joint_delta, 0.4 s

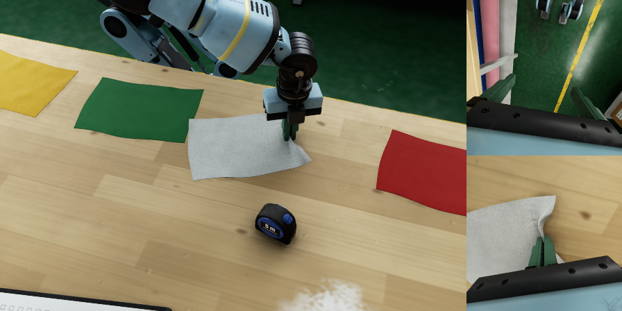R joints -7 112 10 103 102 -58 84, 437 -501 13, 1 0 -100, 90 43 1, 3. L joints 144 9 -90 94 -67 92 -95, 431 -30 238, 0 0 -100, 0 100 0, 110. Torso joints 359. Camera 542 -1205 802, -20 60 -77, 96 30 -2

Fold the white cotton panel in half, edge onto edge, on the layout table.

R606467451525489439495502
